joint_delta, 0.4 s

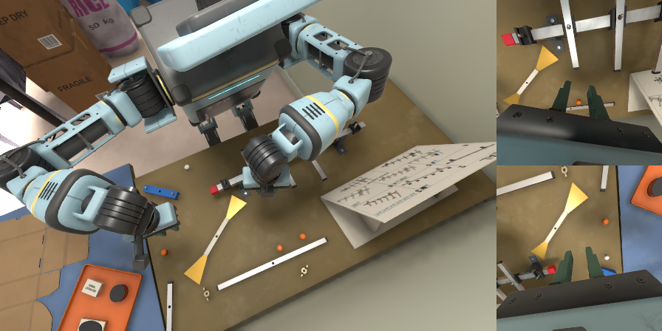R joints 146 67 -101 115 -76 97 -126, 441 -341 193, 0 0 -100, -11 -99 0, 25. L joints 135 4 -93 87 -76 89 -124, 465 -58 167, 0 0 -100, 44 90 0, 32. Torso joints 361. Base. Camera 643 -148 779, -40 12 -91, 46 88 -9

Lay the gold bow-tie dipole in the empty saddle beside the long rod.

R500501500501500500500500 L500500500500500500501500 B492443466
